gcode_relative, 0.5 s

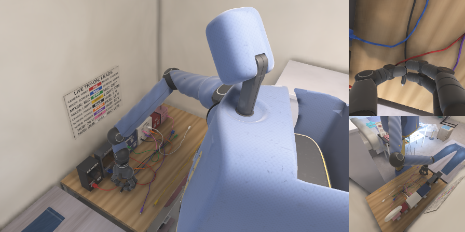R 563 -277 25, 1 2 -100, -100 -6 -1, 0, tips 0 -13 158, 15 6 160, -15 10 160. Base. Camera 96 514 1234, 19 -76 -61, -96 -28 4

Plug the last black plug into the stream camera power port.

G91 G1 X5.3 Y2.2 Z14.3 A1.2 B1.3 C-13.9 S0.2
M100 (thumb) 0.0 0.8 0.4
M100 (index) 0.0 -0.5 -0.3
M100 (middle) 0.0 -1.2 -0.1
